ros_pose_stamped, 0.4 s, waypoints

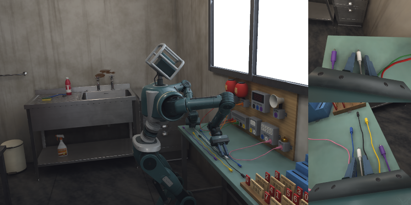R 347 -303 18, 2 -78 -63, -100 -2 -1, 20. L 349 302 16, 20 74 -65, 96 -27 -1, 26. Base. Camera -369 -1802 717, 19 96 -22, 98 -20 -4
right_pose: {position: {x: 0.3474, y: -0.3025, z: 0.0176}, orientation: {x: 0.644, y: -0.633, z: 0.309, w: 0.298}}
right_gripper: {position: 0.0197}
left_pose: {position: {x: 0.3494, y: 0.3018, z: 0.0155}, orientation: {x: -0.724, y: -0.547, z: -0.332, w: 0.257}}
left_gripper: {position: 0.0265}
base: {forward: 0.0000, left: 0.0000, turn_left: 0.000}

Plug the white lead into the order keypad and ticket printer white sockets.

right_pose: {position: {x: 0.3468, y: -0.3195, z: 0.0147}, orientation: {x: 0.646, y: -0.632, z: 0.306, w: 0.301}}
left_pose: {position: {x: 0.3500, y: 0.3018, z: 0.0156}, orientation: {x: -0.724, y: -0.547, z: -0.332, w: 0.257}}
left_gripper: {position: 0.0266}
base: {forward: 0.0000, left: -0.0001, turn_left: 0.000}
